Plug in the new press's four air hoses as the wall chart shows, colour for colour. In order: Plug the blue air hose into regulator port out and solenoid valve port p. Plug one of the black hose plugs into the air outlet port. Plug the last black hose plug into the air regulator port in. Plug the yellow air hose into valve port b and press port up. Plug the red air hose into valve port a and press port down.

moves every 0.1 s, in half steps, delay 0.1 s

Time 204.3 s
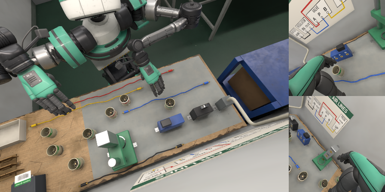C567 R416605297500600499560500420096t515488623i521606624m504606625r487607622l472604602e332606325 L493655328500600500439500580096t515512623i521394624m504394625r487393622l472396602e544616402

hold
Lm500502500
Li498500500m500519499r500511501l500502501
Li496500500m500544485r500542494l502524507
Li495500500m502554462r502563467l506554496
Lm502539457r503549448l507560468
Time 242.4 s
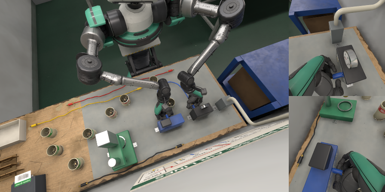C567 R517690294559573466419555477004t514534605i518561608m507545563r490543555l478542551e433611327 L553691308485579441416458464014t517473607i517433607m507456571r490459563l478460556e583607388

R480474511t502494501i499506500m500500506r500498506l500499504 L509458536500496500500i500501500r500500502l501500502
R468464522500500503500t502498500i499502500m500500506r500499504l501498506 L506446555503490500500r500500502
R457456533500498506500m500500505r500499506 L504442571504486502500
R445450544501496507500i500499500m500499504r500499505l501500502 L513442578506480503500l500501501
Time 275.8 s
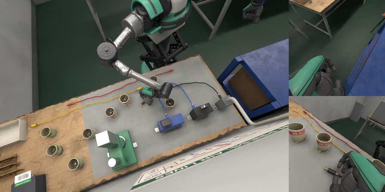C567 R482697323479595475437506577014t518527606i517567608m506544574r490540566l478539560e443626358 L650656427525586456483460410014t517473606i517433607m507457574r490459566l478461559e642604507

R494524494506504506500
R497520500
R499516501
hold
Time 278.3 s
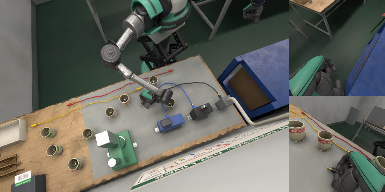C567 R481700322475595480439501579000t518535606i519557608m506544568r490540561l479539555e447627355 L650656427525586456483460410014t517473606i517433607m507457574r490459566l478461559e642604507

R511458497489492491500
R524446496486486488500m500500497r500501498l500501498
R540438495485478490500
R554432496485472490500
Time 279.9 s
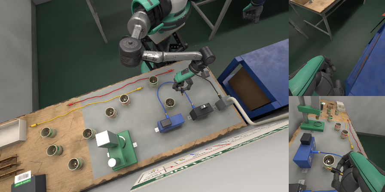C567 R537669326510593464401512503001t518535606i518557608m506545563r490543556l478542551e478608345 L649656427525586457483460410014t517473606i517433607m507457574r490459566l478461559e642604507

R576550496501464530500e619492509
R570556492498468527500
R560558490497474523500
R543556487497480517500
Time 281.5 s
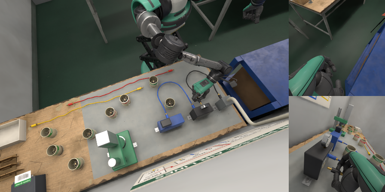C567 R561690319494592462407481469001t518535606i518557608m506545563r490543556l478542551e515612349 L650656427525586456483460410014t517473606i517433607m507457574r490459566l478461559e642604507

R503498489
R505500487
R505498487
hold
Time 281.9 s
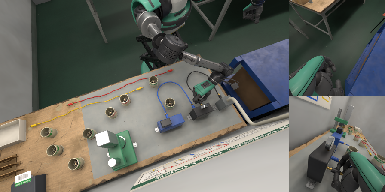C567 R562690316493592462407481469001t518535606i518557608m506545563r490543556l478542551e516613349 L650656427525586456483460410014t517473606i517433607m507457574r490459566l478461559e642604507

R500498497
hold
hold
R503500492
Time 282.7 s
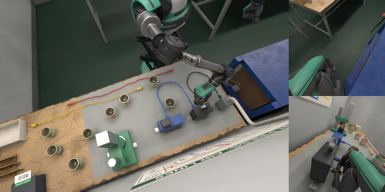C567 R563690314497593463405486471000t517536606i518557608m506545563r490543556l478542551e515613349 L650656428525586456483460410014t517473606i517433607m507457574r490459566l478461559e642604507

R508498479505502485500
R509500478494500522500
R510502479480500557500
R512500483482500548500
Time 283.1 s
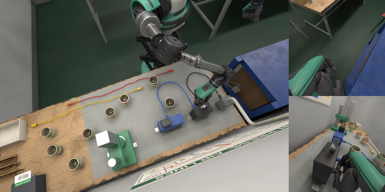C567 R563690312492592462406480472000t515536606i518557608m506545563r490543556l478542551e515614349 L649655428526586456483460410014t517473606i517433607m507457574r490459566l478461559e642604507

R509498483494500514500
R502498482511498468500
R502498482523500437500
R505498482518500450500
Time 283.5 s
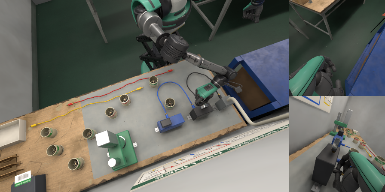C567 R564690312493592461406481472000t515536605i518557608m506545563r490543556l478542551e521616351 L649656428525586456483459410014t517473606i517433607m507457574r490459566l478461559e642604507

R506498480505500485500
R509500480488500531500
R509500480479500562500
R509500480483500549500
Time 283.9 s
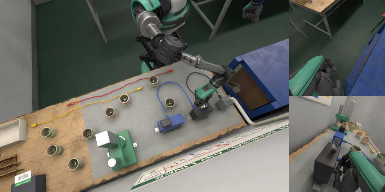C567 R564690312492592461406480472000t514536605i518558608m506545563r490543556l478542551e515614349 L649656428525586456483459410014t517473606i517433607m507457574r490459566l478461559e642604507

hold
R505498482503498486500
R502498482509498466500
R503498483499498470500
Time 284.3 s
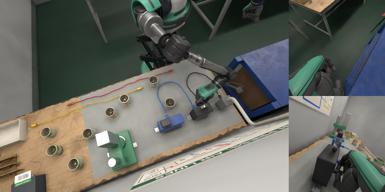C567 R564690312486590458408473473000t514536605i518558608m506545563r490543556l478542551e523617352 L649656428525586456483459410014t517473606i517433607m507457574r490459566l478461559e642604507

R503500486486496483500
R505500490480494491500
R502500493482496492500
R502500493489498494500
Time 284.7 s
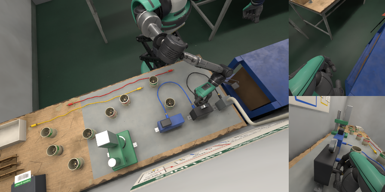C567 R564690312498586450406481472000t514536605i518558608m506545563r490543556l478542551e517614349 L649656428525586456483460410014t517473606i517433607m507457574r490459566l478461559e642604507

hold
R503498492
hold
Rt505519489i504480486 L499500496
Rt502507496i502492496 L488504490500494500500
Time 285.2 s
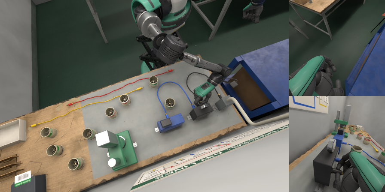C567 R564690312499585447406482473000t514536605i518558608m506545563r490543556l478542551e517614349 L649656428525586456483460410014t517473606i517433607m507457574r490459566l478461559e642604507

R502498493t500499500i500500501 L474508481503486500500
R502500496t500499500i499501500 L451516466503474500500
R500500497t500498500i499501500 L432522451504466502500
R499496501t501497500i500501499 L419524444504460502500e496460388
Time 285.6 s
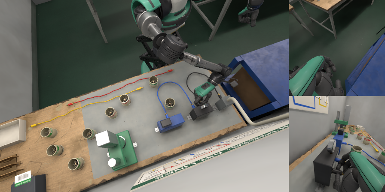C567 R564690311500585447406482473003t514535606i518560609m506545563r490543556l478542551e517614349 L642658423531587461495461408014t517473606i517433607m507457574r490459566l478461559e643600499

R498490504t501494501i500506499m500499502r500499501l500499501 L415524443504458502500e488468382
R494474514t502491502i499509499m500499506r500499502l500500503 L414524444504456502500e481478383
R487462524501504499500t502495500i499506499m500498507r500498506l500499504 L414526444504456502500e476490390
R471454536503512497500t502499500m500499507r500499504l501498506e472466496 L415524443503458503500e469498394
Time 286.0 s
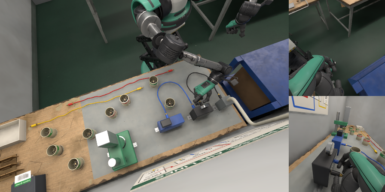C567 R563686313500585447406482472014t515526607i517567608m506544567r490542557l478542553e516612349 L625664411541588476524465410014t517473606i517433607m507457574r490459566l478461559e640594474

R452456545506518494500i500499500m500500505r500499507e461466493 L414524444504458504500
R437458544506524492500m500501504l501500502 L417522444504458504500
R425466535506530489500t501500500r500499503l501500502 L424522448503460503500
R416476513506536486500r500500501 L443516460500470503500
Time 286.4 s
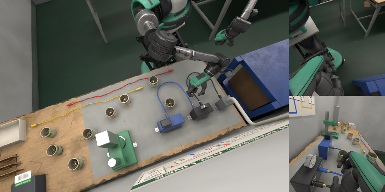C567 R553677322497587450402488485013t517527607i517567608m506543574r490540565l478540558e507605348 L607669400544590493551468420014t517473606i517433607m507457574r490459566l478461559e633595453

R408484493506540483500r500500501 L462510475500482503500
R404488478506542483500 L482504487499492501500
R402492469506544483500
R402494466505544482500 L500500500
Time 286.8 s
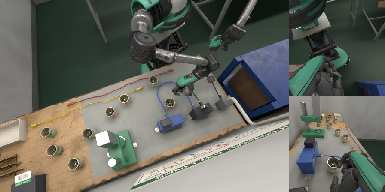C567 R533674320495589455401501514013t517527606i517567608m506544574r490540566l479540559e487604345 L600671395544590499561469427014t517473606i517433607m507457574r490459566l478461559e629597444

R402494466503544480500 L501500501500500500500
R402494466501542480500
R402494466499542482500
R402494466496542482500e417522532
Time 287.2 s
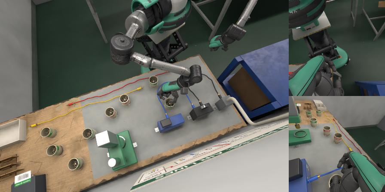C567 R512673313495591459411515544013t517527606i517567608m506544574r490540566l479540559e465608348 L600671395544590499561469427014t517473606i517433607m507457574r490459566l478461559e629597444

R405492466495542483500
R406492468495540483500
R413494469495538486500
R434496477495528489500
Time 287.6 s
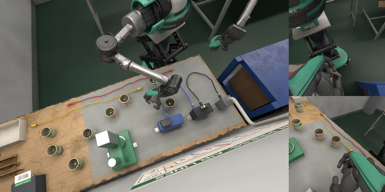C567 R491672306494590458431527567013t517527606i517567608m506544574r490540566l479540559e448614355 L600671395544590499561469427014t517473606i517433607m507457574r490459566l478461559e629597444

R458498485496518493500
R479498492
R494498497500504500500
hold
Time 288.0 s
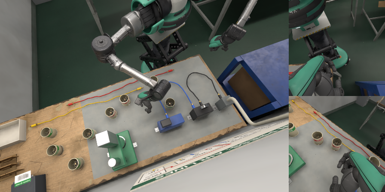C567 R483672303494590457441532574013t517527606i517567608m506544574r490540566l479540559e442618360 L600671395544590499561469427014t517473606i517433607m507457574r490459566l478461559e629597444

R501498501
hold
B499497499
B498493497
B497487495
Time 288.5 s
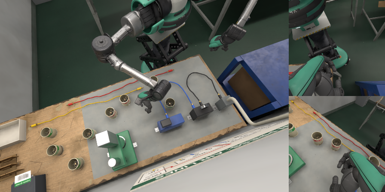C567 R483671303493590457441531575013t517527606i517567608m506544574r490540566l479540559e442618359 L600671395544590498561469427014t517473606i517433607m507457574r490459566l478461559e628597444

B496482492
B495476490
B493472488
B492468486
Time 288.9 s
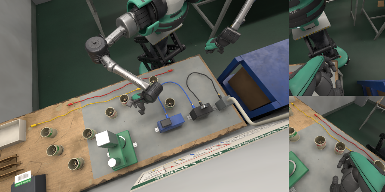C567 R473671301492590457443531576013t517527606i517567608m506544574r490540566l479540559e433618358 L592671390544590497559469426014t517473606i517433607m507457574r490459566l478461559e621597439

B491464484
B490459483
B489456482
B488453480
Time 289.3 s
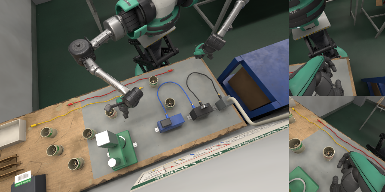C567 R452671297490590457446531578013t517527606i517567608m506544574r490540566l479540559e414618355 L575671381544590495556469423014t517473606i517433607m507457574r490459566l478461559e606597428

B488451479
B487449478
B487448477
B486447477
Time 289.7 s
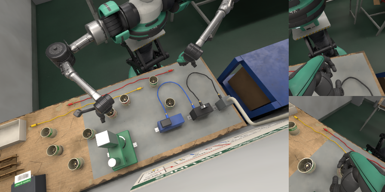C567 R422671292488590458451531582013t517527606i517567608m506544574r490540566l479540559e388618353 L550671369543590493551469420014t517473606i517433607m507457574r490459566l478461559e584597414

B486446477
B486446477
B487447477
B487449478
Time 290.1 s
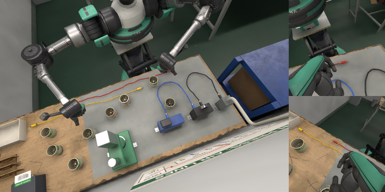C567 R388671290485590459457531585013t517527606i517567608m506544574r490540566l479540559e359618353 L521671357543590490545469416014t517473606i517433607m507457574r490459566l478461559e559597400

B488451479
B488453480
B489456481
B490459483
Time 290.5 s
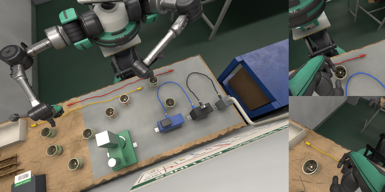C567 R358671290482590460463531587013t517527606i517567608m506544574r490540566l479540559e332618355 L495671349542590487540469414014t517473606i517433607m507457574r490459566l478461559e535597389

B491463484
B492467486
B493471488
B494476490
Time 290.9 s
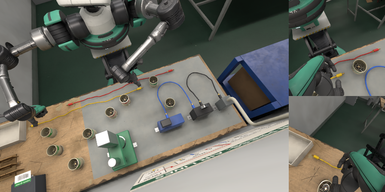C567 R334672291480590461467531589013t517527606i517567608m506544574r490540566l479540559e312618357 L474671343542590485536469412014t517473606i517433607m507457574r490459566l478461559e516597381

B495481492
B497486494
B498492496
hold
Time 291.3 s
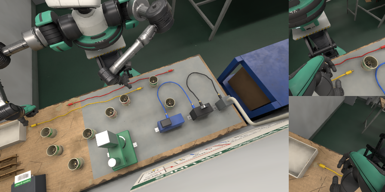C567 R322671292480590461469531590013t517527606i517567608m506544574r490540566l479540559e302618359 L463671341541590484534469411014t517473606i517433607m507457574r490459566l478461559e506597378

hold
hold
hold
hold
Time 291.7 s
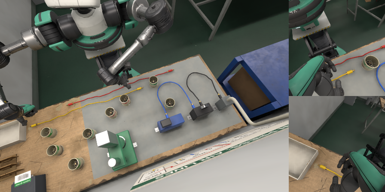C567 R322671292479590462469531590013t517527606i517567608m506544574r490540566l479540559e301618359 L462671341541590484533469411014t517473606i517433607m507457574r490459566l478461559e505597378

hold
hold
hold
R492514500508500503500 L507516504508500503500
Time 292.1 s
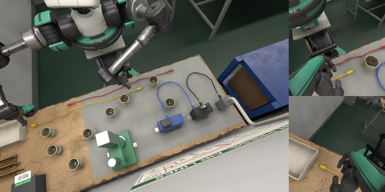C567 R321671292479590462469531590013t517527606i517567608m506544574r490540566l479540559e301618359 L462671341541590484533469411014t517473606i517433607m507457574r490459566l478461559e505597378

R480532497517500506500 L515534507517502506500
R469552494525500509500 L525554512525502509500
R463564491529500511500 L531568515529502511500
R462568492529500511500 L532574516529502511500
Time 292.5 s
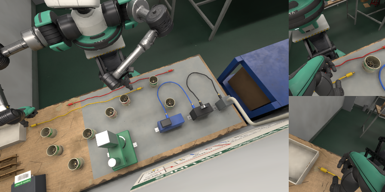C567 R317678292476593472468520593013t517527606i517567608m506544574r490540566l479540559e304617355 L465678342537593494533480408014t517473606i517433607m507457574r490459566l478461559e507602376

R465568492527500511500 L529572514525502509500
R472566494517500506500 L524570511517502506500
R479562495 L517564509
R487550498500500500500 L511550506
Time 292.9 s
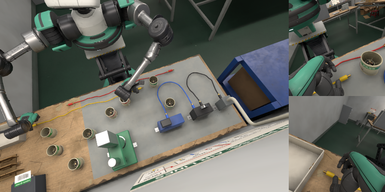C567 R310693291469595490468500595013t517527606i517567608m506544574r490540566l479540559e312618345 L471693346531595510533500406014t517473606i517433607m507457574r490459566l478461559e508614374

R494536500 L506534503
R500522500 L501524501
R500514500 L500516500
R500508500
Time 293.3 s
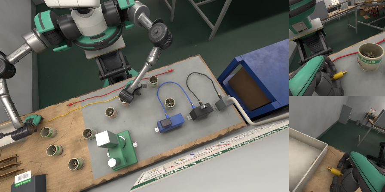C567 R308701291469595490468500595013t517527606i517567608m506544574r490540566l479540559e314621343 L472702347531594511533500405014t517473606i517433607m507457574r490459566l478461559e507619373

hold
Li500500501
Ri500501501 Lt499500501
Rt499502501i500498501 Lt500498501i500502501
R500500500t499504501i500496501 L500500500t500496501i501504501
R500496500 L500498500t500495500i501505500
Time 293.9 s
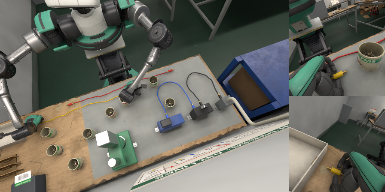C567 R308701291469595489468500595012t518527606i518566607m506544574r490540566l479540559e314621343 L472702347531595510533500405012t518472606i517434608m507457574r490459566l478461559e507619373

Rt500504500i501495500 Li500505500
Ri501495500 L500498500i500505500
Rt500502500i501495500 Li500505500
Rt500502500i500495500 Lt500498500i501505500
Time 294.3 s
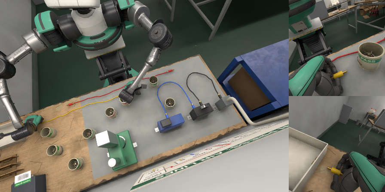C567 R308701290469595490468500595005t518532606i518560608m506544574r490540566l479540559e314621343 L472702347531595511533500405005t518468606i518440608m507457574r490459566l478461559e507619373

R500498500t500499500i500499500 Lt500499500i500501500
Rt501509495i502491494m500500499r500500498l500500499 Lt501491496i502509495m500500498r500500499l501500499
Rt502519488i504482487m500500497r500500497l500500497 Lt502481489i504517487m500500497r500500497l501500497
Rt503525483i505477482 Lt503475483i505523481m500500497
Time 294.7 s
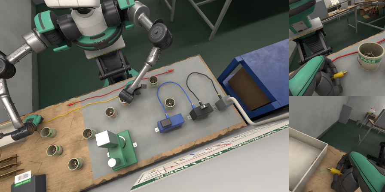C567 R308701290469595490468500595002t518534606i519557607m507544573r490540565l479540559e314621343 L472702347531595510533500405001t518466606i519443608m507457573r490459565l479461559e507619373

Rt503524485m500500497r500500497l501501498 Lt503476484i505522483m500500497r500500497l501500497
Rt503525484i505476483m500500497r500500497l501501498 Lt503475484i505523483m500500497r500500497
Rm500500497l501501498 Lm500500497r500500497l500500498
Rm500500497r500500497l500500498 Lm500500497r500500497l500500498
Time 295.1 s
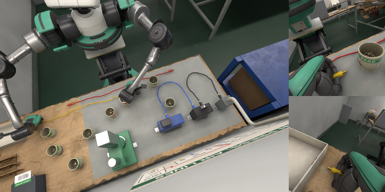C567 R308701290469595490468500595000t517535606i519557608m507544569r490540561l479541555e314621343 L472702347531595510533500405000t518465605i519443607m507457569r490460561l479461555e507619373

hold
R500494500t504524483i506476481m500500497r500501497l500500498 L500494500t504476483m500500497r500499497l500499498
R501486501 L499486501
R503472503m500500497r500501498l500501498 L497472500
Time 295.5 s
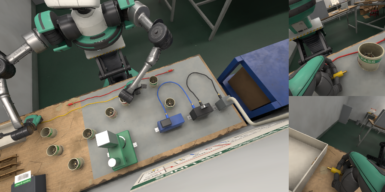C567 R308700290469595490468500595000t517536606i518557608m507544566r490541558l478541553e314621343 L472701347531595510533500405000t518464605i519443607m507457566r490459558l479460553e507619373

R504458502499498501500 L496458498500502500500i505524482m500499498r499499499l500499499
R507444496494490500500 L496444493497512497500e493460501
R510434490490478501500m500501499r500501499 L497432489496522493500
R512426486484466501500 L500424483493532490500m500499499r500499499l500499499
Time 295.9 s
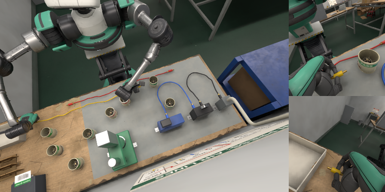C567 R310690290470594485463503593000t517536606i518557608m507544564r490541557l478542551e311619346 L472692345533594507527498404000t518464605i519443607m507456563r490458557l478459552e507614374

R513420482480458499500 L502418479489542488500
R513418479477454497500 L502414476486546488500
R515418478477454497500 L502414476486546488500e477428514
R520420481479456495500 L506418478486544491500e480422522
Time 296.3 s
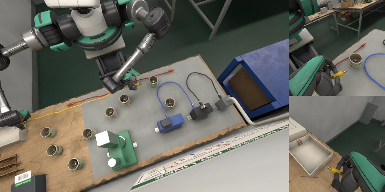C567 R313673285479591464437516576000t518536606i518557608m507545563r490542556l478542551e303618355 L472674340539591488497489401000t518464605i519443608m507455563r490457556l478458551e504602374

R529426484480458494500 L512424481486542491500e491434528
R548442493485464493500 L527440488489536494500e513456534
R575454501489472494500 L547452491490528495500
R596466511492478494500 L562468499493522498500
